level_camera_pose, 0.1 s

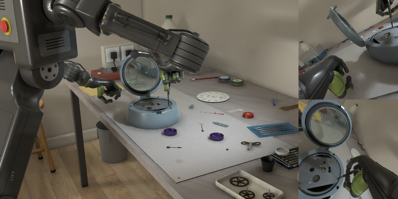R 60 433 1334, 8 100 4, 33 -6 94, 0, tips 18 36 106, 23 53 108, 7 45 62, -10 43 56, -22 42 51. L -171 528 1506, 37 93 -1, -79 31 -53, 3, tips 17 -34 107, 18 -60 107, 6 -43 74, -10 -40 66, -21 -39 59. Base. Camera 554, -1 33 94, 100 4 0
R515608584508600504533494594000t500500500i500500500m500500500r500500500l500500500 L457632627537593499421531447003t500500500i500500500m500500500r500500500l500500500 B500500500

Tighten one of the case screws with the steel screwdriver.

R515608584505600508501492600000t501512493i499489492 Lm500500499
